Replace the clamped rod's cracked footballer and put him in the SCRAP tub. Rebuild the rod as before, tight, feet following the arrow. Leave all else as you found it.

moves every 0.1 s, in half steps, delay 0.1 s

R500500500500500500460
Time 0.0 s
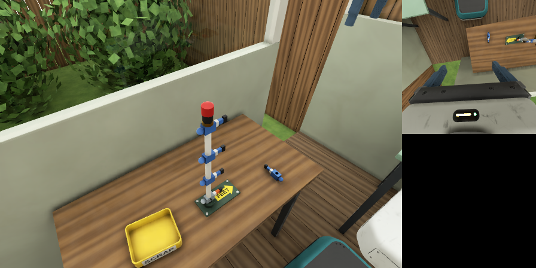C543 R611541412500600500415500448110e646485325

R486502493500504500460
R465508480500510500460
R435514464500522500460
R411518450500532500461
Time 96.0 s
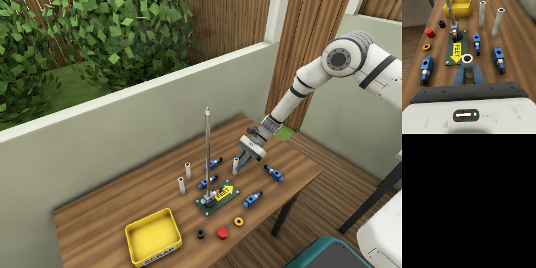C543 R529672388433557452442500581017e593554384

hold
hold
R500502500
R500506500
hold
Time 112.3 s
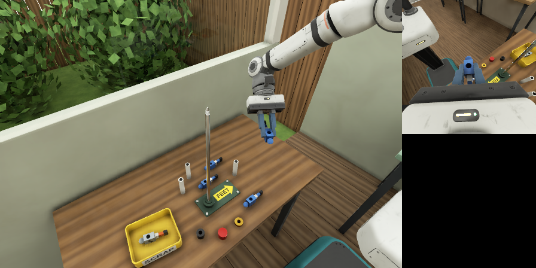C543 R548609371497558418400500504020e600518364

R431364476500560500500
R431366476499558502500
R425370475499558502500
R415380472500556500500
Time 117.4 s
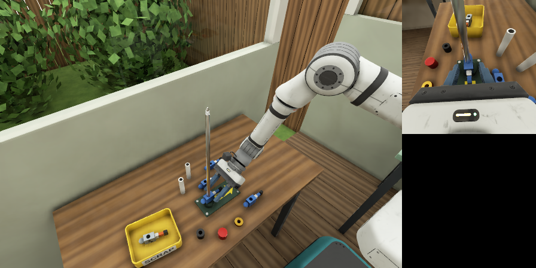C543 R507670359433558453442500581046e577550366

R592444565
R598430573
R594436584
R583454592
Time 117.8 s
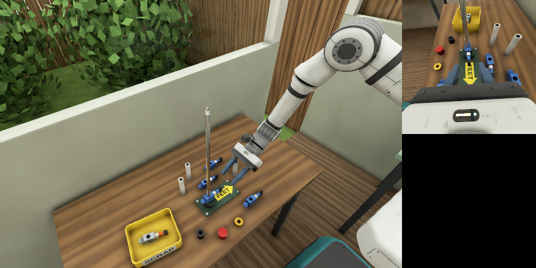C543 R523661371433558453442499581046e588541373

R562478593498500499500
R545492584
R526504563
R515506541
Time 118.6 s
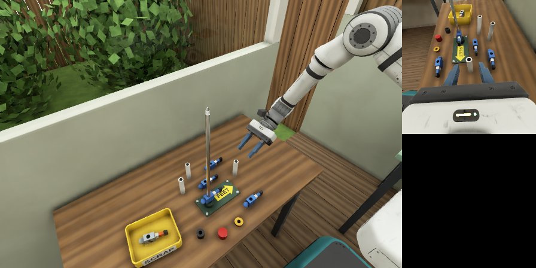C543 R538655395433557452442500581046e602540385

hold
R492518494
R482536486
R474552480
R472556481
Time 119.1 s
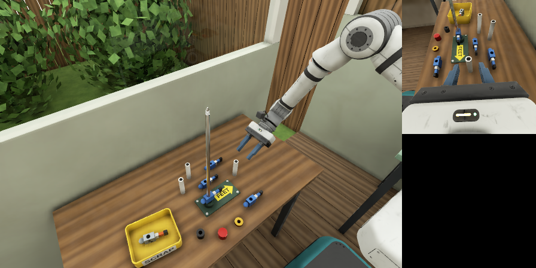C543 R537659394433557452442500581046e601543385

R473556482
R475552483500500500483
R480540485
R488528489
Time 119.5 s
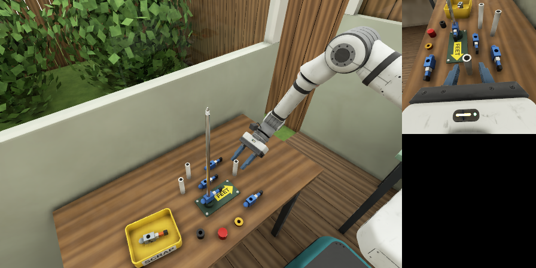C543 R531671389434557452442500581046e594554385

R494514495
hold
hold
R500498500500500500471
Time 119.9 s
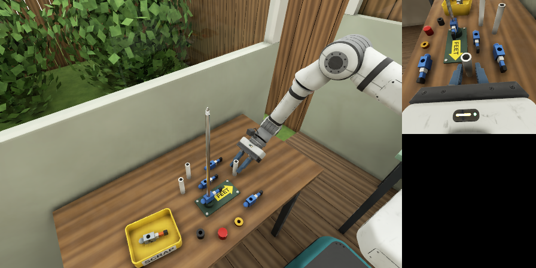C543 R530674388433557452442500581029e593556385

hold
hold
hold
hold
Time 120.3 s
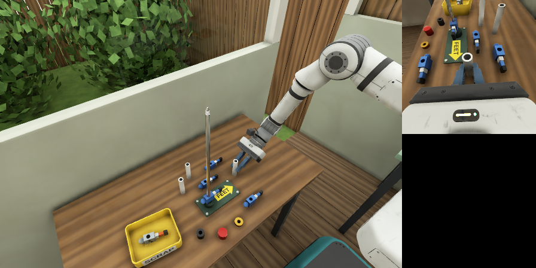C543 R530674388433557452442500581017e593556385

hold
R500474500
R500444500
R499412497
R498396495
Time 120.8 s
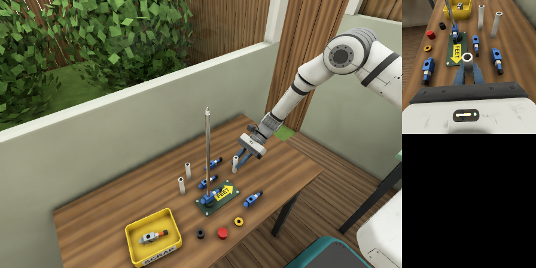C543 R530664388433557452442500581017e594547383

R492378489
R488366485
R485360481
R483360480
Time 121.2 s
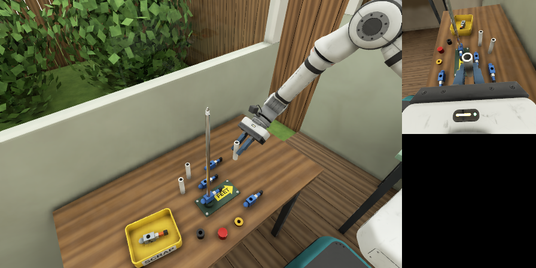C543 R527638386433558453442500581017e599527373

R482362477
R482362477
R482362477
R483360480
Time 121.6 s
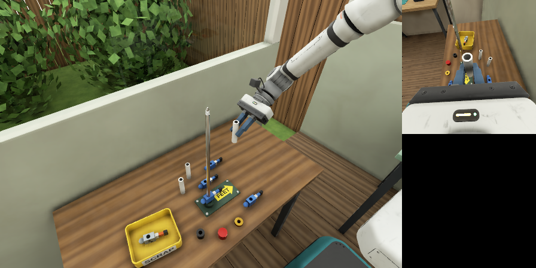C543 R524614382433558452442500581017e605514363

R481360479
R482360477
R482360477
R481362477
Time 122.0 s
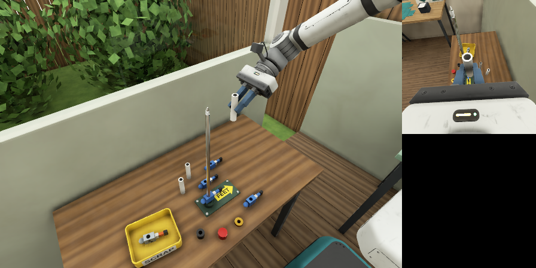C543 R521586378433557452442500581017e613501351

R474368468
R464378457
R450406440
R441438431
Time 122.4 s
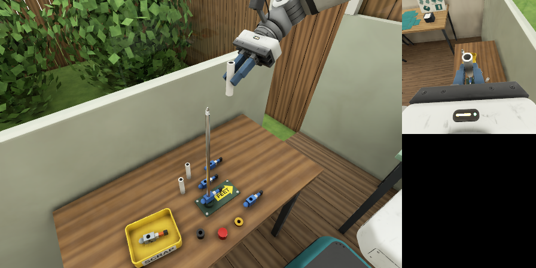C543 R515560370434558452442500581017e618495341

R443470432
R448488439
R463500454
R474502468
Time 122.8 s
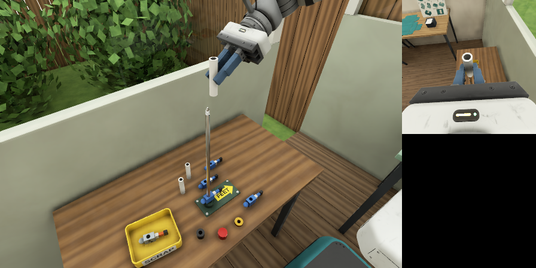C543 R504554357434557452442500581017e616493335

R488502485
hold
R500500500
hold
hold
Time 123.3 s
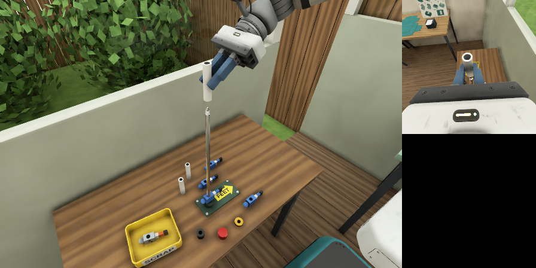C543 R501554354433557452442500581017e615494334

R499520502
R499540502502500501500
R497552501
R498554499
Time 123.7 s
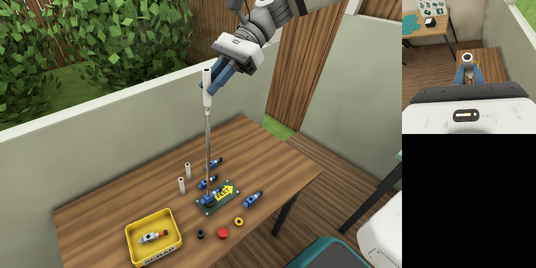C543 R501561355433557452442500581017e613495335

R501568498
R502586501
R499608502
R499624502
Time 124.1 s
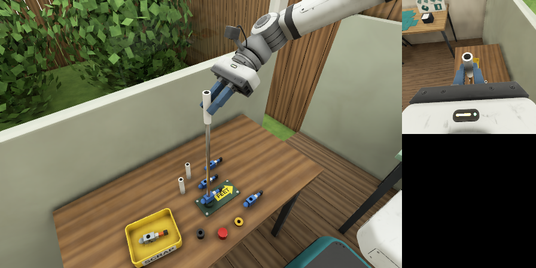C543 R501577355433557452442500581017e608498338

R499632502
R499634502
R499634502
R499634502
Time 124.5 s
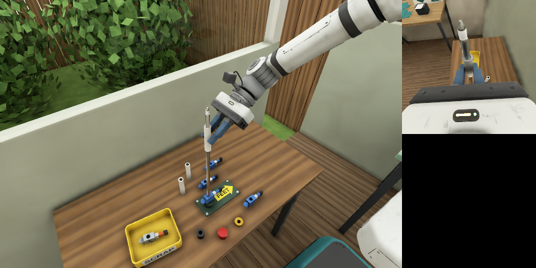C543 R501604355433557452442499581018e597508345

R499634502
R499632502
R499632502
R499630502
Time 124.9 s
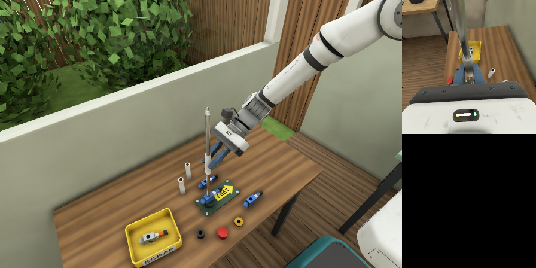C543 R501628355433557452442499581018e589518350

R497622501
R497608501
R499582502
R499560502
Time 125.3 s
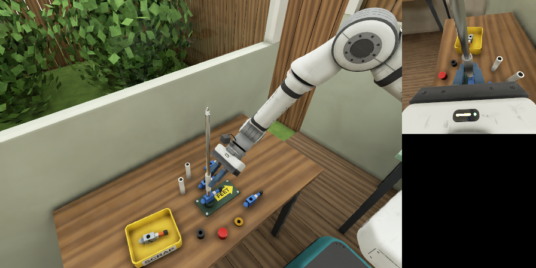C543 R501652355433557452442500581018e579535357

R499540502
R497530501
hold
R499504502
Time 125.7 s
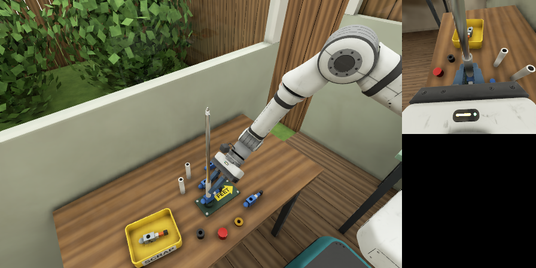C543 R501660355433557452442499581018e575543359

hold
hold
R497502501500500500516
hold
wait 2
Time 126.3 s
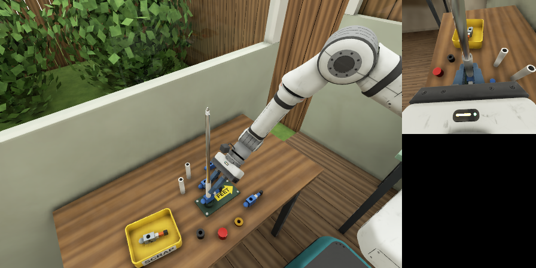C543 R501660355433557452442500581026e575543359

hold
hold
R512492508500500500514
R533486524
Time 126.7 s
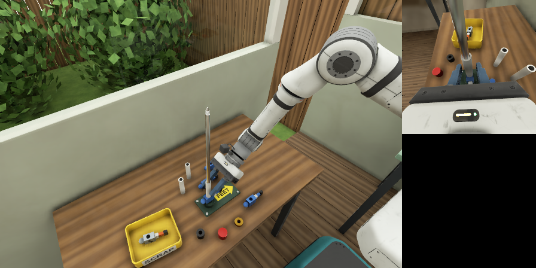C543 R501660355433557452442499581042e576543359

R553480545
R565482562
R552494587
R530516612
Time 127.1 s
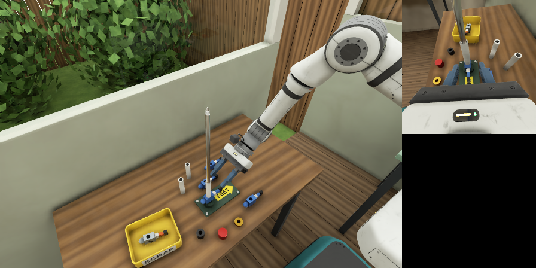C543 R511657365433557453442499581048e581540365

R509536626
R499542630
R497538615
R499532598
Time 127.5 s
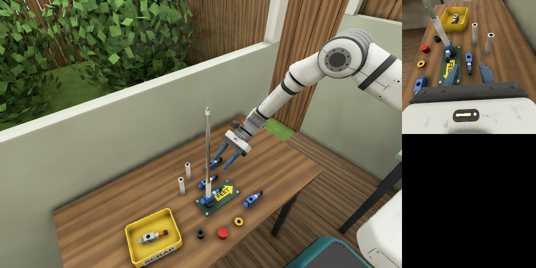C543 R513664392433557452441500581048e588554380

R498524573
R499516551
R498508530
R499504515
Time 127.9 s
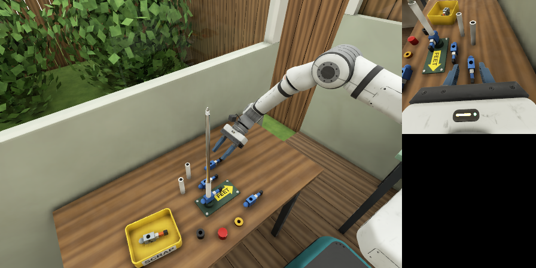C543 R513668403433557452441500581048e590562385

hold
hold
R500500500
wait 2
R488516489
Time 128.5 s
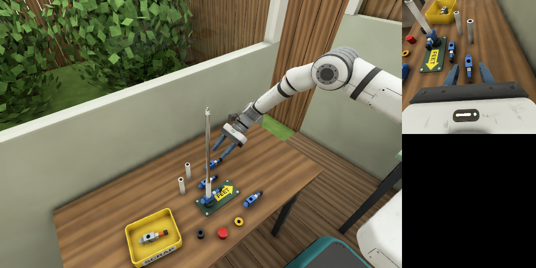C543 R513668405433557452442499581048e590563385

R474534480
R465550471
R465548473500500500483
R473538479
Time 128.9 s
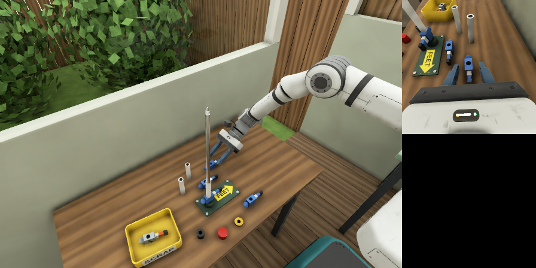C543 R508675401433557452441500581048e587569384

R479526485
R490514493
hold
R500500500
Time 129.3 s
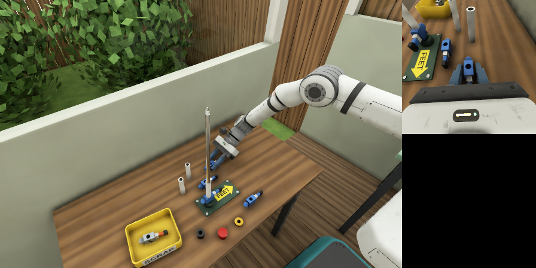C543 R504680398433557452441500581031e584575382

R500498500500502500469
hold
hold
hold
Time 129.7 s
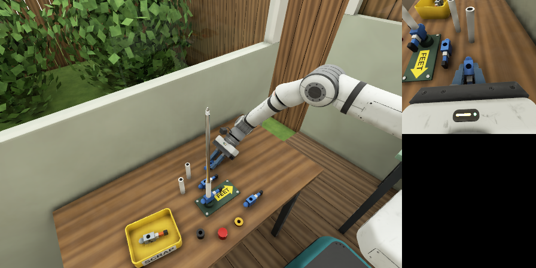C543 R504680398433557453442500582020e584574382

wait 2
R500474500
R501444498
R499410497
R500394491
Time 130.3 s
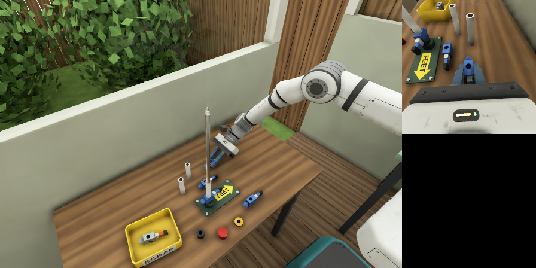C543 R504675398433557453442500582020e584570382

R499378488
R498368481
R498360477
R499360472498498499500
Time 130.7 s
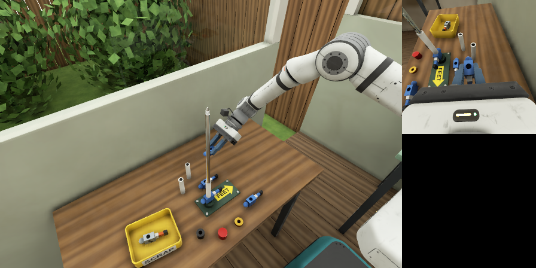C543 R504648395433557453442499582020e588544375

R499360472
R499360472
R499360472
R499360472
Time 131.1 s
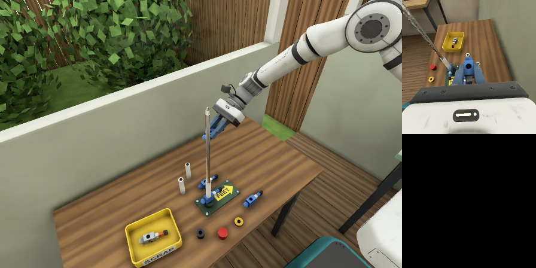C543 R504624391433557452442500581020e593529368

R499360472
R499360472
R499360472
R497362471
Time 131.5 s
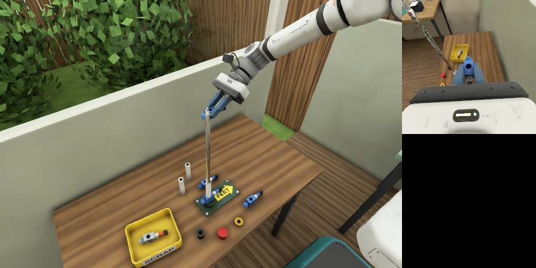C543 R503595385433557452442500581020e600513358

R496368460
R494378445
R494406425
R492436410
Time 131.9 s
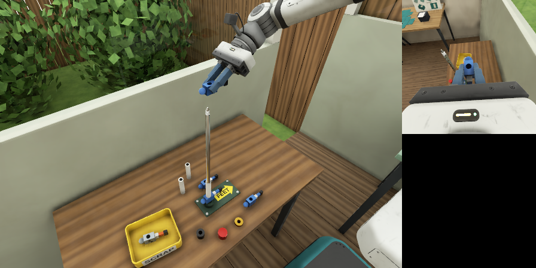C543 R503569377433557452442500581020e608502348

R493470409500500500500
R494488420
R497500440
R498502461
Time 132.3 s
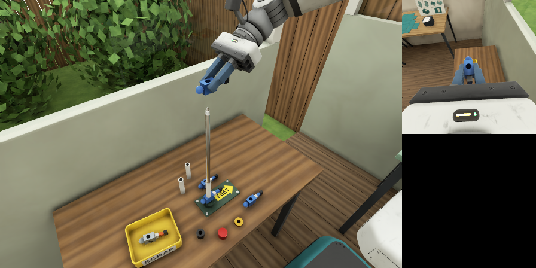C543 R501560358433557452442500581020e613495336

R499502479
hold
R500500500
hold
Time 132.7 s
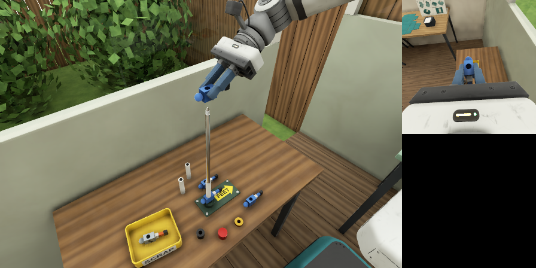C543 R501560354433557452442500581020e613495334

hold
R500520500
R499542502
R499556502
R499558502
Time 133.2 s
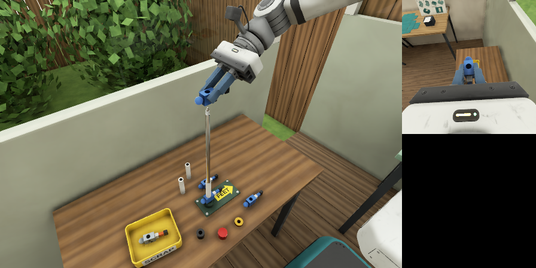C543 R501564354433557452442500581020e612495335

R503572499
R500594500
R500618500
R500632500
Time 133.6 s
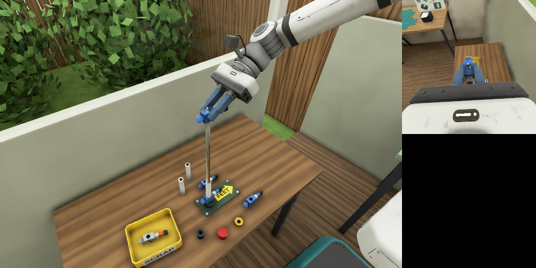C543 R501579354433557452442500581020e607499338

R502638501
R502638501
R500638500
R500638500
